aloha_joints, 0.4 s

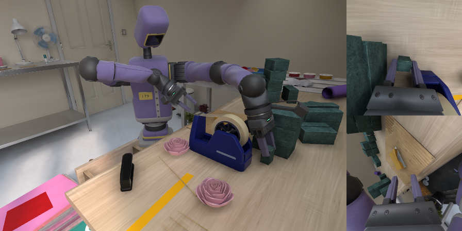R joints 121 10 -99 123 -118 37 144, 290 168 244, 14 75 -64, -12 -63 -77, 29. L joints 113 35 -107 37 89 -74 -137, 560 345 200, 27 24 -93, 65 -76 -1, 31. Torso joints 154. Camera 1005 76 498, -93 3 -38, 5 100 -5
[1.965, 0.606, -1.870, 0.640, 1.558, -1.284, -2.390, 0.45, 2.109, 0.181, -1.727, 2.138, -2.057, 0.647, 2.505, 0.42, 0.154]

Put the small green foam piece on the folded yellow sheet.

[1.968, 0.616, -1.873, 0.660, 1.552, -1.277, -2.378, 0.40, 2.109, 0.181, -1.727, 2.138, -2.057, 0.647, 2.505, 0.42, 0.154]
